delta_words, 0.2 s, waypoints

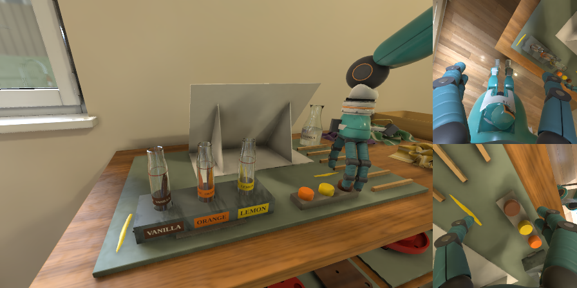R 320 226 389, -4 100 -9, -26 -10 -96, 108, tips 0 -64 146, 12 62 147, -12 61 147. L -222 -135 153, -1 100 0, 70 0 72, 126, tips 0 75 145, 12 -74 147, -12 -74 147. Base. Head -46 21. Camera 293, 0 36 93, 100 0 0

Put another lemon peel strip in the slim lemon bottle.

R right 4 up 6 away 4 tipnear 1 cw 8 close 15t500506500i500489500m500489500 L right 0 B500500500 E501500
